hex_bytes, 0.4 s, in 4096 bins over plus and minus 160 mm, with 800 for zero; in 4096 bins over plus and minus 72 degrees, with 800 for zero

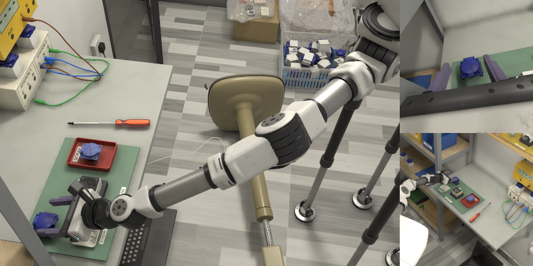R -351 985 511, -90 41 16, 17 -2 99, 69. Base. Camera 1066, 0 79 61, 100 0 0

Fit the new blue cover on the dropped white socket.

7668128F88008008006BF800800800
